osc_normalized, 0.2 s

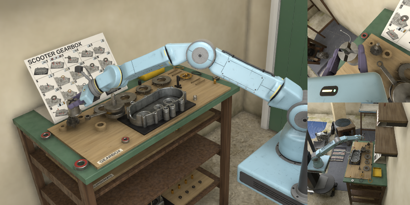R 737 504 177, 60 67 -44, 74 -67 1, 43. Camera -407 1078 847, 66 -56 -50, -68 -73 -8

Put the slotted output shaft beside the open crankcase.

[0.012, -0.271, 0.134, 0.003, 0.007, 0.035, 0.07]
